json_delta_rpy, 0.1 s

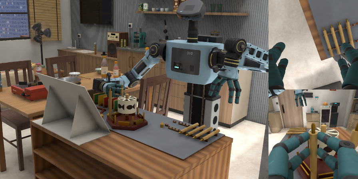R 466 -170 154, 10 100 -1, 100 -10 1, 10, tips 19 -13 130, 19 14 131, -19 14 131, -19 -13 131. L 413 399 239, 16 -7 -98, -36 -93 1, 107, tips 19 61 131, 19 -61 131, -19 -61 131, -19 61 131. Base. Camera 1582 962 590, -71 -66 -25, -68 73 2

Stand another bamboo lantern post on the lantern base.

{"right": {"position": {"x": -0.3, "y": -0.8, "z": -0.4}, "grip": 0.00, "thumb": {"thumb_x": 0.0, "thumb_y": -4.1, "thumb_z": 1.0}, "index": {"index_x": 0.0, "index_y": 6.1, "index_z": 2.0}, "middle": {"middle_x": 0.0, "middle_y": 6.0, "middle_z": 2.0}, "ring": {"ring_x": 0.0, "ring_y": -6.1, "ring_z": 2.0}}}
